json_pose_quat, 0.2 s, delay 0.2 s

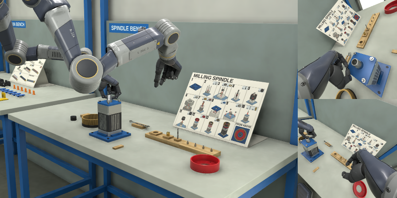R 464 -349 1153, -8 33 -94, 96 26 1, 12, tips 15 28 125, 15 66 125, 6 44 74, -10 40 66, -21 39 60. L 542 32 1011, 1 0 -100, -83 56 0, 0, tips 17 -36 106, 19 -56 108, 6 -44 67, -10 -41 60, -22 -41 54. Base. Camera -478 -1222 1382, 70 68 -22, 70 -71 1
{"right": {"position": [0.464, -0.349, 1.153], "rotation": [0.135, -0.598, -0.783, -0.108], "gripper": 0.012, "thumb": [0.015, 0.028, 0.125], "index": [0.015, 0.066, 0.125], "middle": [0.006, 0.044, 0.074], "ring": [-0.010, 0.040, 0.066], "little": [-0.021, 0.039, 0.060]}, "left": {"position": [0.542, 0.032, 1.011], "rotation": [0.003, -0.468, 0.884, 0.000], "gripper": 0.000, "thumb": [0.017, -0.036, 0.106], "index": [0.019, -0.056, 0.108], "middle": [0.006, -0.044, 0.067], "ring": [-0.010, -0.041, 0.060], "little": [-0.022, -0.041, 0.054]}, "base": [0.000, 0.000, 0.000]}

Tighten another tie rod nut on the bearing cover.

{"right": {"position": [0.464, -0.350, 1.153], "gripper": 0.011, "middle": [0.006, 0.044, 0.075], "little": [-0.021, 0.039, 0.059]}, "left": {"position": [0.544, 0.033, 1.008], "rotation": [0.003, -0.167, 0.986, 0.001], "thumb": [0.018, -0.047, 0.100], "index": [0.021, -0.044, 0.101], "middle": [0.006, -0.045, 0.064], "ring": [-0.010, -0.043, 0.057], "little": [-0.022, -0.042, 0.052]}}
